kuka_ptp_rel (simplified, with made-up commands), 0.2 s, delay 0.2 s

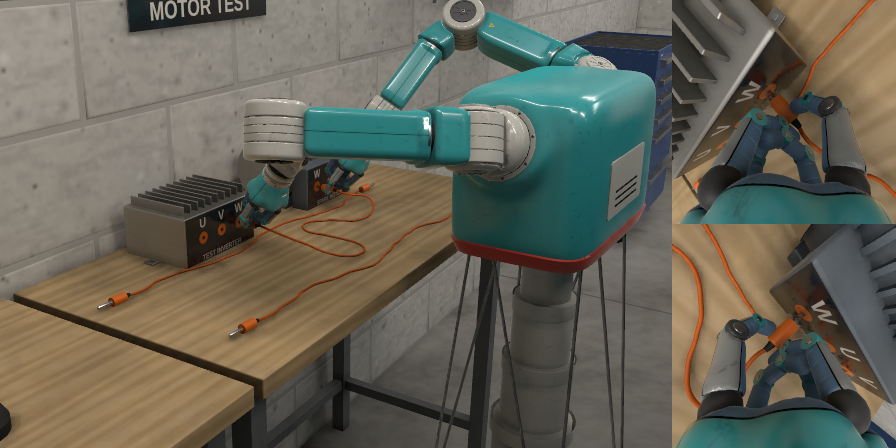R joints 114 26 -119 96 70 -41 -172, 536 -33 49, 52 11 -84, 19 -98 -1, 12, tips 0 -21 120, -12 0 96, 0 4 114, 17 0 76. L joints 80 69 -87 117 -126 59 -13, 521 268 53, 54 -3 -84, -3 -100 1, 11, tips 0 18 119, -12 0 97, 0 -7 117, 17 0 76. Torso joints 424. Base. Camera -494 1421 600, 54 -77 -34, -82 -58 1

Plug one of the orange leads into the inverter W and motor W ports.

R: PTP_REL {A1 1.63, A2 -1.64, A3 -2.96, A4 -1.53, A5 2.06, A6 3.08, A7 -0.05}
R: GRIP(0.0)
L: PTP_REL {A1 -0.13, A2 -0.12, A3 -0.06, A4 -0.12, A5 -0.15, A6 -0.08, A7 0.05}
L: GRIP(0.0)
SET_torso({t1 1.1})
